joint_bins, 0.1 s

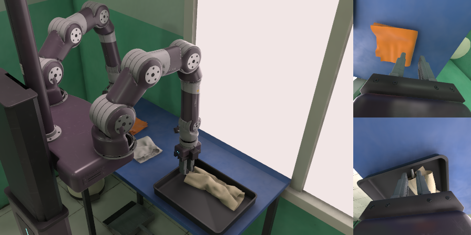R joints 5 44 38 97 -1 3 94, 364 -213 43, -4 0 -100, 99 -13 -4, 24. L joints 14 52 19 98 18 12 -26, 426 262 67, 1 -6 -100, -10 99 -6, 35. Torso joints 812. Base. Camera -444 -913 1041, 60 56 -58, 69 -72 1

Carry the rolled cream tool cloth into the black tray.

128 128 128 128 128 128 128 57 128 128 128 128 128 128 128 95 128 128 128 128
